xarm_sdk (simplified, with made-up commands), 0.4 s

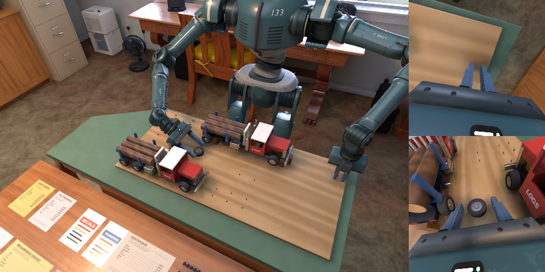R 490 -101 37, -1 85 -53, 100 2 0, 63. L 373 433 24, 0 0 -100, -1 100 0, 16. Base. Camera 1116 342 845, -61 -39 -69, -49 87 -6
right.set_servo_cartesian([490.5, -100.7, 37.1, 179.6, -58.1, 91.3])
right.set_gripper_position(483)
left.set_servo_cartesian([372.8, 433.5, 24.0, 180.0, 0.0, -179.4])
left.set_gripper_position(122)
base.move(0.0, 0.0, 0.0)

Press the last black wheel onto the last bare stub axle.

right.set_servo_cartesian([491.9, -96.7, 30.2, 179.9, -58.0, 91.1])
left.set_servo_cartesian([373.1, 433.3, 11.0, 179.9, -0.1, -179.4])
left.set_gripper_position(123)
base.move(0.1, 0.0, 0.0)
